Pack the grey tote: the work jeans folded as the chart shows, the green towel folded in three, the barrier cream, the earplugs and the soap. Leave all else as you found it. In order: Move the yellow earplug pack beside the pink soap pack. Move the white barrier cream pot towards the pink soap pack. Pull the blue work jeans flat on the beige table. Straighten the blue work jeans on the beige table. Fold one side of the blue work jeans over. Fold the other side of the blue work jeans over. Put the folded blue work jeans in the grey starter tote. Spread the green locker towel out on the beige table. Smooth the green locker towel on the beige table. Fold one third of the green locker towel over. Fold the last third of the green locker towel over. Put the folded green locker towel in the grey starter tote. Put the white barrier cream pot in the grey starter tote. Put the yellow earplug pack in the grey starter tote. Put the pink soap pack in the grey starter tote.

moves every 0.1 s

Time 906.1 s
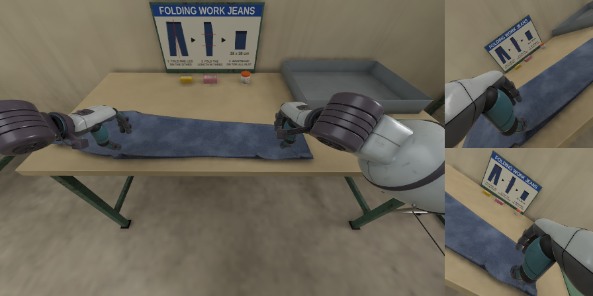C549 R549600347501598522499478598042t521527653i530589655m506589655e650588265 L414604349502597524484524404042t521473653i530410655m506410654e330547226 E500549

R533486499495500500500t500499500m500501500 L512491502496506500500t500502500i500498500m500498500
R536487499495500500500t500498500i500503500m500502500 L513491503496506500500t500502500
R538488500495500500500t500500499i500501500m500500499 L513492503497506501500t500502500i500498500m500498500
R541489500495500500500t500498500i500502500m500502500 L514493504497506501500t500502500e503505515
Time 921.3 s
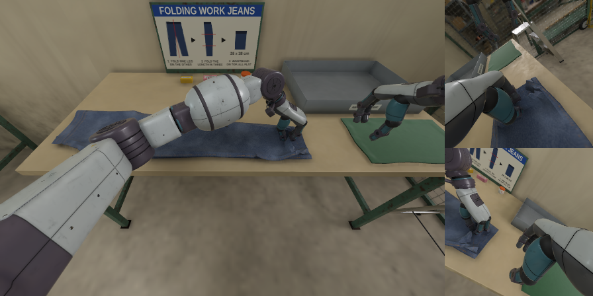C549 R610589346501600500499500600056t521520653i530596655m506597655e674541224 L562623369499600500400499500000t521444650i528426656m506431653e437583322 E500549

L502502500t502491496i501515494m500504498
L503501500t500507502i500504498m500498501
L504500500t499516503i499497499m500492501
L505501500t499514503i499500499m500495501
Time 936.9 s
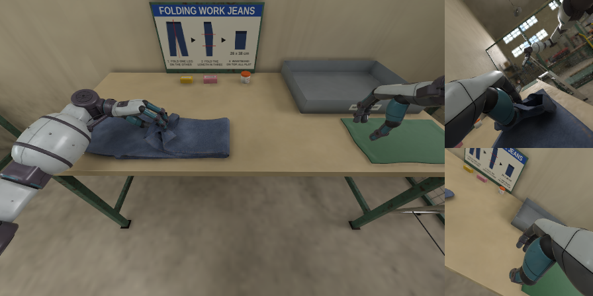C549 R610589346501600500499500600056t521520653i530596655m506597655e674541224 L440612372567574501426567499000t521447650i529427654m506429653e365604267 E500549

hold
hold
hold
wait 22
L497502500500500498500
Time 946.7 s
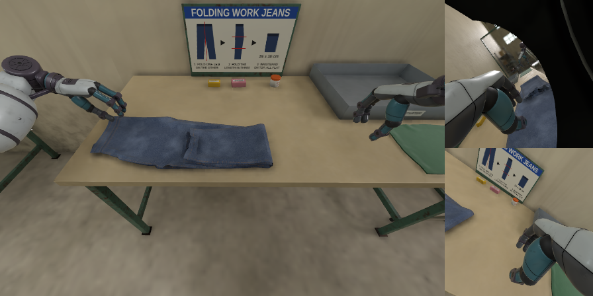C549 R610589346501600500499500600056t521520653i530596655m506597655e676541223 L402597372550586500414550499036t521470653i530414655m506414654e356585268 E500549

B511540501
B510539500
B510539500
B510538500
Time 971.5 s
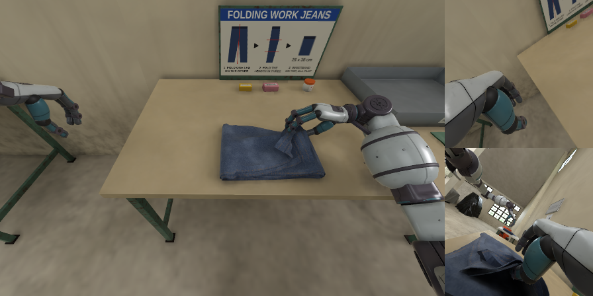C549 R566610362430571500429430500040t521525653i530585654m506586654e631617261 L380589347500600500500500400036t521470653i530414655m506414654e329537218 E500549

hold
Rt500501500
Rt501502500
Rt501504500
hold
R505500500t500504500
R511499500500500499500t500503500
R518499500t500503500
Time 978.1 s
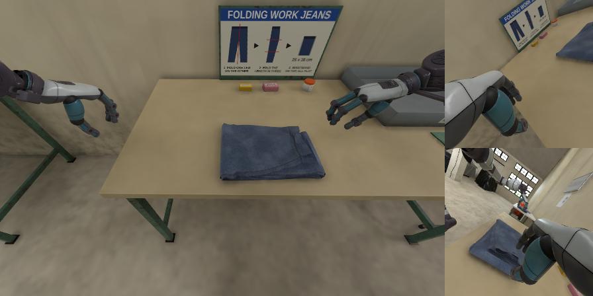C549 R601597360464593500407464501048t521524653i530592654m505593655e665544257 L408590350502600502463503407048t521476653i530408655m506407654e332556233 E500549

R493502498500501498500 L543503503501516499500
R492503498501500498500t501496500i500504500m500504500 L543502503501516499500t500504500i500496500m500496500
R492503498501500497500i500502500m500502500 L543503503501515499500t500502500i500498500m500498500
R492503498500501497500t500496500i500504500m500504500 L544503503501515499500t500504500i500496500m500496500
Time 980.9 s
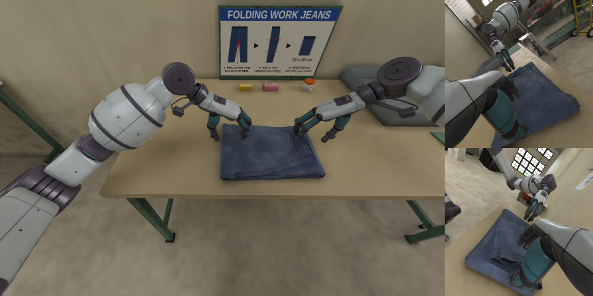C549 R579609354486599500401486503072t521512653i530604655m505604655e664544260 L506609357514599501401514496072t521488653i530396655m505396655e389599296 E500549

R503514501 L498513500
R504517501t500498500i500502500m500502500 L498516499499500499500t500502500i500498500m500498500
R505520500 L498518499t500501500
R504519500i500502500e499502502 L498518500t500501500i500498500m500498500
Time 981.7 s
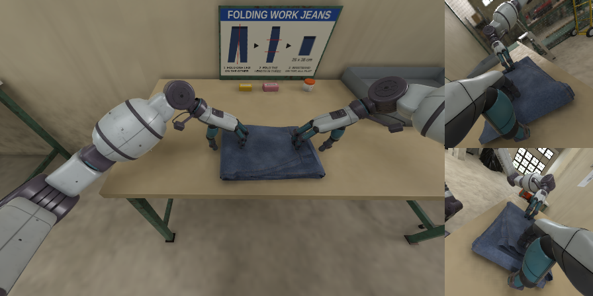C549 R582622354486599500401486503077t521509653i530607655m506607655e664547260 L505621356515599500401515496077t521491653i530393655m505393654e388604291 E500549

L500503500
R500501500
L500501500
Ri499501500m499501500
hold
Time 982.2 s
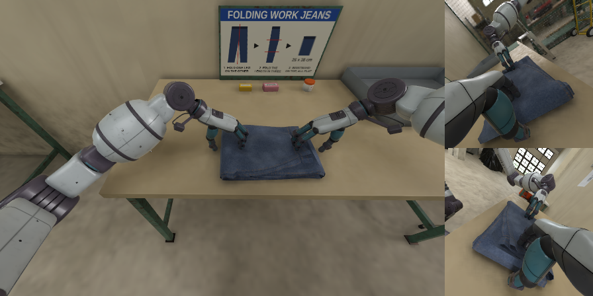C549 R582622354486599500401486503077t521509653i530607655m506607654e664547261 L504621356515599500401515496078t521491653i530393655m505393654e388604291 E500549

R500501500 L500502500i499499500
R500502500 L500503500
R500503500
L501503500
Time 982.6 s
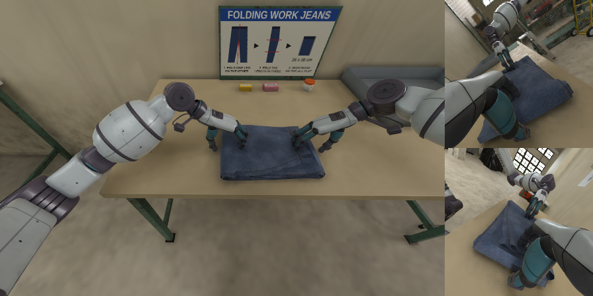C549 R582623354486599500401486503078t521509653i529607655m505607654e664547261 L505622356515599500401515496078t521491653i529393654m505393654e388605291 E500549

R499502501 L501503500
R499503501m501500500 L500503500i501500500
L500503500m501500500
R500502500 L500504500
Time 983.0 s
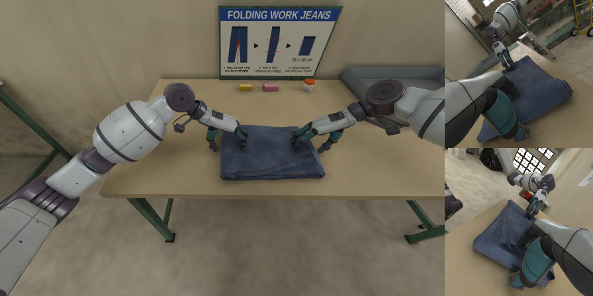C549 R582623355486599501401486503078t521509653i529607655m506607654e663548261 L505622356515599500401515496078t521491653i530392654m506393654e388605291 E500549

R500503500i501500500
hold
L501503500
R500503500 L501504500
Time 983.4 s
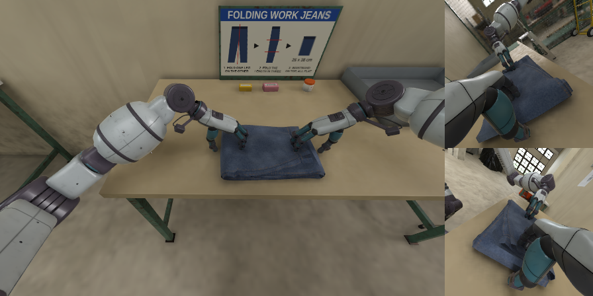C549 R582624355485599501401485503078t521509653i530607654m506607654e663548261 L505623357515599501401515495078t521491653i530392654m506393654e388605291 E500549

Li501501501
R500503500
L500503500m499500500
R500503500500499499500m499500500
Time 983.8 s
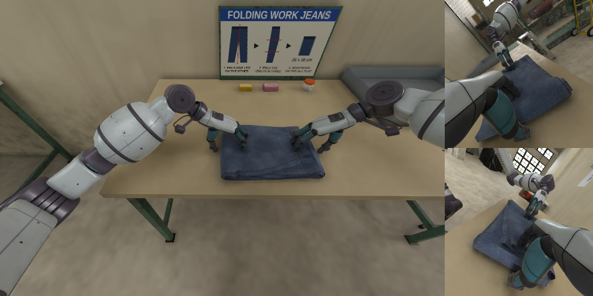C549 R582624355485599501401485503078t521509653i530607654m506607654e663548261 L505623357515599500401515495078t521491653i530392655m506393654e388605291 E500549

Li500501500
hold
Ri499500500
hold
Ri500500501m500500501 Li500501499
hold
hold
Li500502500
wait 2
Ri500500499m501500500
Lm501500501
Li501502501
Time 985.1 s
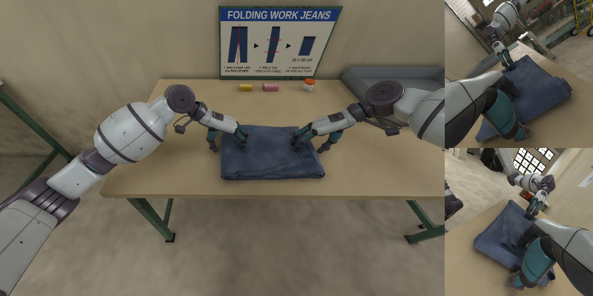C549 R582624355485599501401485503078t521509653i530607654m506607655e663548261 L505623357515599501401515496078t521491653i530392654m506393655e388605291 E500549

R499503500t500502500i500498500m500498500 L501502500i500502501
R498503500499500500500t500503500m500499500 L502502500t500496500i500504500m500501499
R498503500t500501500i500499500 L503503500t500498500i500502500m499502500
R498504500500500501500t500503500i500496500m500497500 L503502500500501500500t500498500
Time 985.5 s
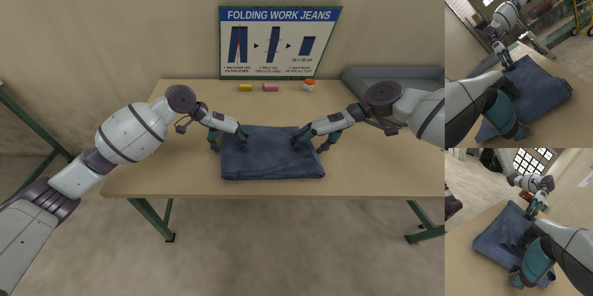C549 R581624355484599500401484503074t521511653i530605654m506606654e663548261 L505624357515599501401515496074t521489653i530394654m506395654e388606291 E500549

R497503500t500507500i500495500m500498500 L503502500t500490500i500506500m500504500
R497503500500500500500t500501500i500499500m500500501 L503502500t500499500i500502500m500502500
R497503500499500500500t500502500i500497500m500498500 L503502500500500499500t500497500i500505500m500504500
R498503500499500501500t500503500i500496500m500495500 L503502500t500497500m500502500
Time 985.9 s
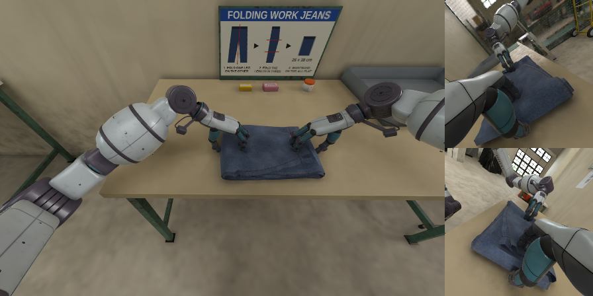C549 R580625355483598500402483503067t521514653i530601654m506602654e663549261 L506624357517599501402517496066t521485653i529398654m506399654e389606291 E500549

R497502500500500501500t500506500m500499500 L503502500t501485498i500510499m500505499
Rt501517499i500489500m500495500 L503503500500500499500t502472495i500518498m500509498
R498503500500500500500t502529495i500481498m500491499 L503503500t502467493i500523497m500512498
R497503501500500501500t503533492i500477496m500488498 L503503500499500499500i500521497m500512499
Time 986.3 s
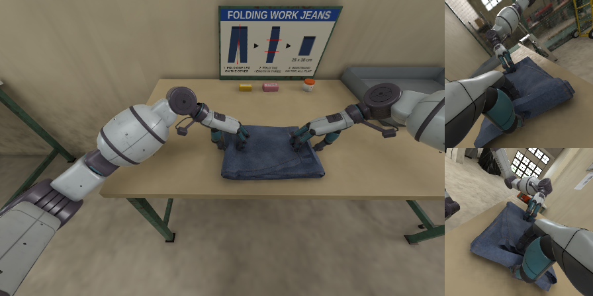C549 R579624355481598501402481503038t522535651i530592654m506596654e663549261 L508623357519598501402519496028t523457649i529411654m506407653e389607290 E500549

Rt502527493i500478496m500486498 Lt501488497m500510499
R499504500500500501500t501512497i500483497m500489499 L502505501500501499500t500499501i500511499m500508500
R500504500500500501500t500502501i500487498 Lt500502502i500508499
R500505500500500501500t500498502i500490499m500493500 L501504500500500499500t499506502i500504499m500503500
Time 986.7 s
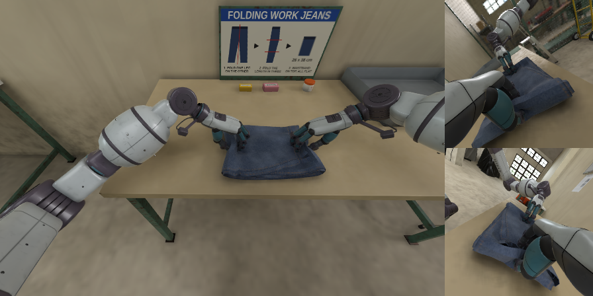C549 R578624355478598501403478503022t522544650i530585654m506588653e663550262 L509623357521598501402521497024t523458650i529414654m506412654e390608290 E500549

R500505501500500501500t500497501i500493499m500495500 L501505500t499511502i500501500m500501500
R500504501499500501500t500495501i500496499m500497500 L502505501500500499500t499513503i500498501m500500501
R500504500499500502500t500492502i500499500m500498500 L503504501500500498500t499508502i500497501m500501501
R499505500500500502500t500490503i500501501 L503504501499500498500t500500501i500499500m501500500
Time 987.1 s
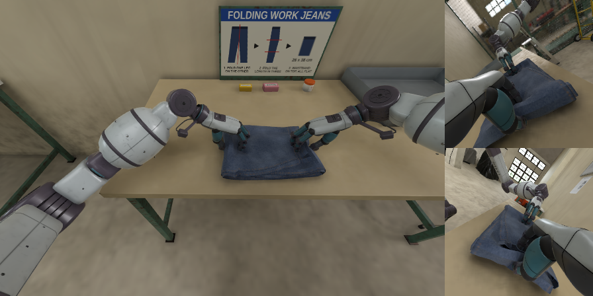C549 R577624355475597500403475503028t521536652i530584654m506586654e663551261 L510624357524597501403524496037t521470653i529413654m506413654e390609289 E500549

R499505500500500502500t500495502i500503501m500499501 L503504500499500498500t501490498i500504499m500502499
R498504500500500502500t500500501i500501500m500501500 L503503500500500498500t501482496i500509498m500504499
R498503500500500503500t501511498i500495499m500498500 L503503500500500497500t502475493i500514497m500507498
R498503500500499503500t502520495i500489498m500495499 L503503501500500497500t503470490i500518495m500509498
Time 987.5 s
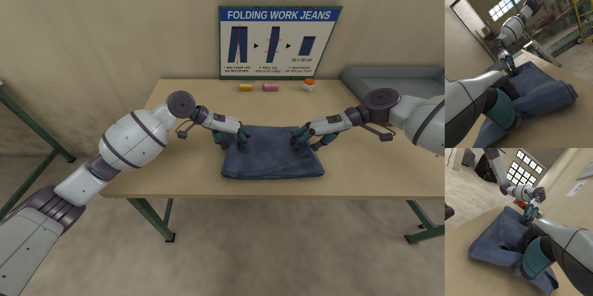C549 R576624355471596501404471503028t521535653i530582654m506585654e663552261 L511624357529596501404529496021t522459651i529418653m506416653e390611288 E500549

R498504501500499504500t503528491i500484496m500491498 L503504501500500496500t503473490i500518495m500509498
R498504501500500504500t503530489i500481494m500490497 L502504500500500496500t503476491i500518495
R498504500500500504500t503527490i499481494m500491497 L502505500500500496500m501509498
R498504500500500504500m500491497 L502504501500500496500t504476491i500518495
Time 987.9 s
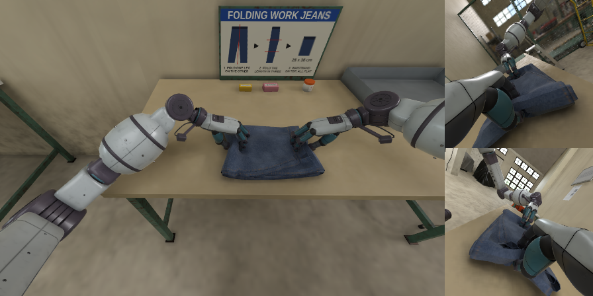C549 R575624355465594501406465503015t522544651i530579653m506581653e663553261 L512624357535594501406535496016t521455651i530420653m506418653e391613286 E500549

R499504501500500504500t503525490 L502505501500500496500i500519494m500509497
R499504501t503526490i500481494m501491498 Lt504475490m500509497
L501504500m500510497
Rm501490497 Lt504474490
Rt503527489i499480493 Li499519494
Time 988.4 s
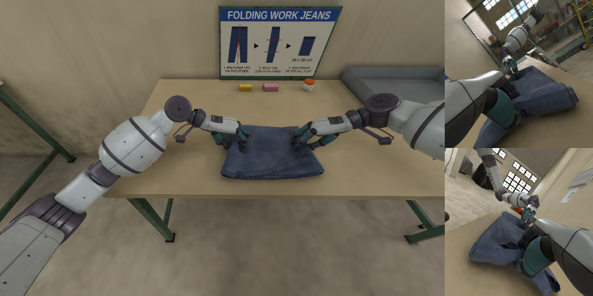C549 R575624355462593501407462503014t522544651i529579654m506580654e663554260 L512624357537593502407537496015t521455651i530421653m506419653e390615284 E500549

hold
hold
Lm500510497
Li500520494
Lt504473490
Rm500490497 Lt504473489
Lt504472489i499520493m501511496
hold
Rt503528489i500479493
hold
Rm501490496
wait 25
R500499500 L502499501500500500500
R499493500500500501500 L502493501500500499500
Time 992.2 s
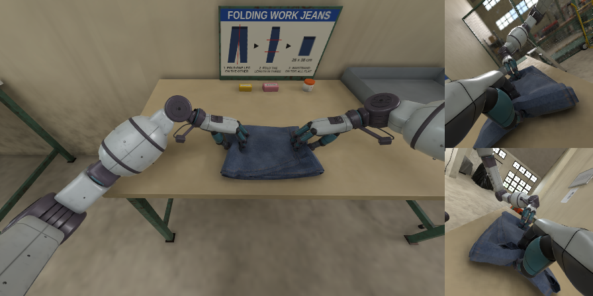C549 R575624355462593501407462503014t522544652i529578654m506579654e663554260 L512623357538593502407538496014t521455652i530421654m506420654e391615284 E500549

R499485501500500502500 L502485501500500498500
R499479501500500502500 L501478501500500498500
R499473501500500502500 L501473501500500497500i499520493
R499472501500500503500m500489496 L501472501500500497500
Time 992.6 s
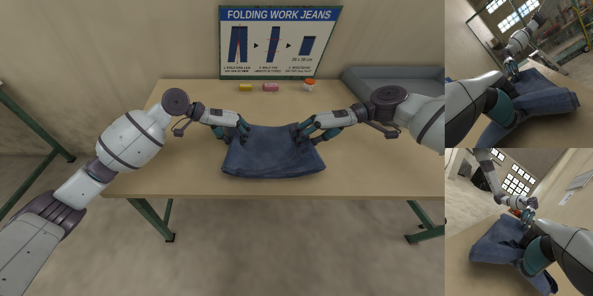C549 R574616355460592501408460503013t522545651i529578654m506579654e664552259 L513615357541591502409541496013t521455651i530422654m506421654e391613285 E500549

R500473502500500503500 L500473502500500497500
R501475503500500503500e501492500 L500473503500500497500t504472489
R501475505t503528488i500478492 L500474505i500521493
R501474508 L499475508m500511496
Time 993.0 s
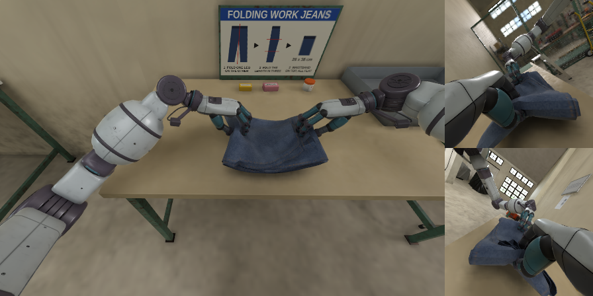C549 R574606356457590501410457503013t522545652i529578654m506579654e664550258 L513605358544590502410544496013t521454652i529421654m506421654e391610289 E500549

R500475513 L499475513t504472488
R500476517 L499475517i500522492m500512496
R500476521 L500476521t504471488
R501477523e492494518 L499478523
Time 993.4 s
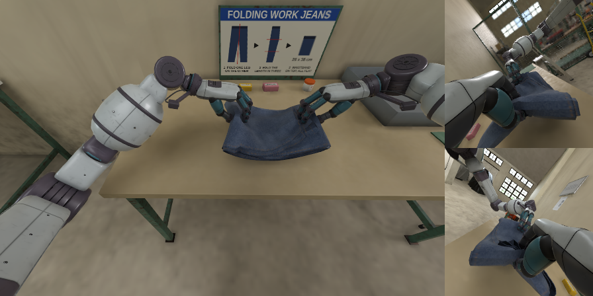C549 R574595363456590501410456503013t522545652i529578654m506579654e662548264 L513594365544590501410544496013t521454652i530422654m505421654e394605295 E500549

R501481524e491493519 L499480524
R500483525 L499483525
R500487525 L500487525
R500491524 L500492524
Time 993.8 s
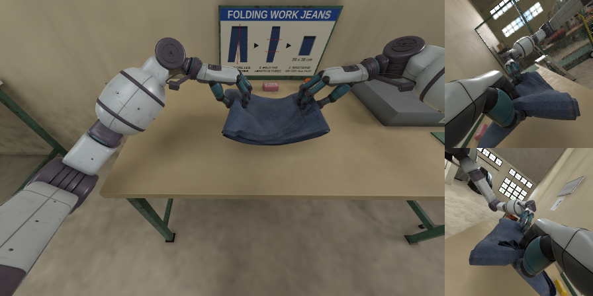C549 R574589372456590501410456503013t522545652i529578654m506579654e657547272 L513588374544590501410544496013t521454652i530422654m505421654e399600302 E500549

R500494524 L500495524500500501500e509487513
R500495524 L499496524
R500496524500500499500 L500496524
R501496524e486496520 L499496525
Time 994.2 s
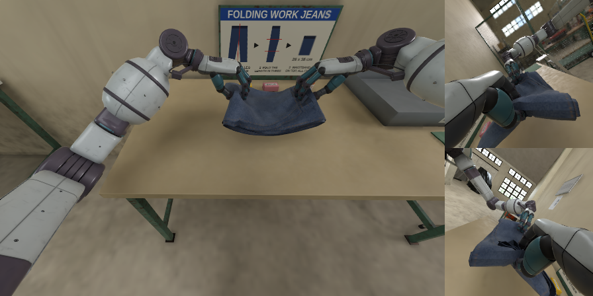C549 R574587383456590500410456503013t522545652i529578654m506579654e652547281 L513586385543590501410543497013t521454652i530422654m505421654e404595307 E500549

R501496525501501499500e486495519 L499496526501499501500
R501496526501501498500 L500496526
R500497526 L500497526
R500498527e479508524 L499498527500500501500
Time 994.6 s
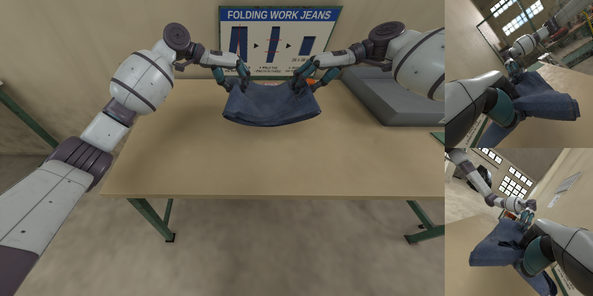C549 R574586395458591501409458503013t522545652i529578654m506578654e645547290 L513586397543590501410543496013t521454652i530422654m505421654e410590312 E500549

R500498528 L499497528
R500498528 L500497529
R500496529501500499500 L500498529501499502500
R500497529500500498500 L499498529
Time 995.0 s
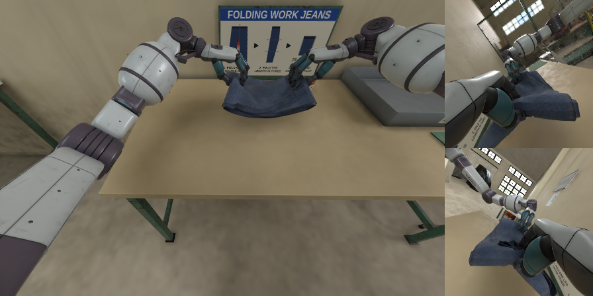C549 R574586405458591500409458503013t522545652i529578654m506578654e634549300 L513585407542591500409542496013t521454652i530422654m505421654e418584318 E500549

R500497527 L499498527
R500498523 L499498523
R501498518 L500498518500500501500
R501498512 L500498512
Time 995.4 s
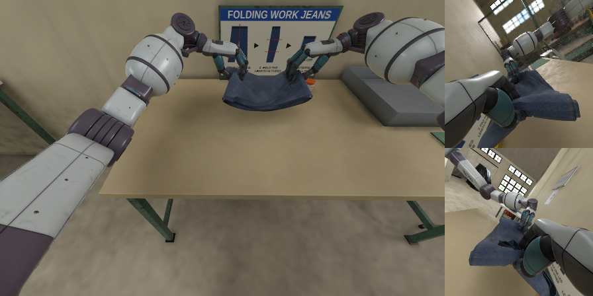C549 R574586416459591500409459503013t522545652i529578654m506578654e622548310 L513585418541591501409541496013t521454652i530422654m505421654e426577322 E500549

R501498506 L500498506
L499498501
hold
hold
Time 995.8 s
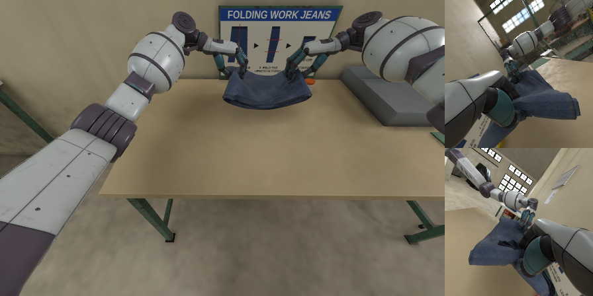C549 R574586418459591500409459503013t522545652i529578654m506578654e619547312 L513585420541591501409541496013t521455652i530422654m505421654e428575323 E500549

hold
hold
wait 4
B500499500
B500498500
